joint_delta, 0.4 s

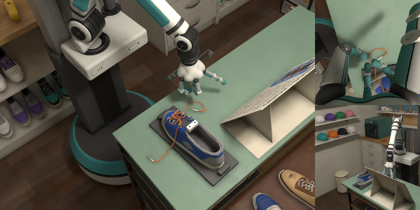R joints -21 13 121 -4 38 82, 503 162 53, 14 0 -99, 54 -84 7, 18, tips 0 -17 133, 112 -37 129, 10 14 132, -10 14 132, -113 -36 129. Torso joints 614. Base. Camera 1087 -420 1114, -48 33 -81, 66 75 -8

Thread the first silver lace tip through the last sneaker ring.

R512490524499486732501t500500500i500500500m500500500r500500500l501499500 B500500500
